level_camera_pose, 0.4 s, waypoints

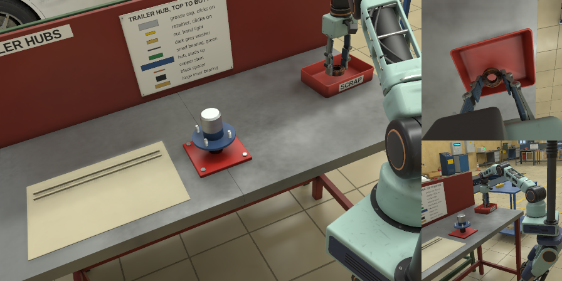R 335 698 1203, 0 100 1, 90 0 44, 51. Base. Camera 1619, -8 62 78, 99 13 0
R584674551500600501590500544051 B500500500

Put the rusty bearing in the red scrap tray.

R584684551500600501590500544041
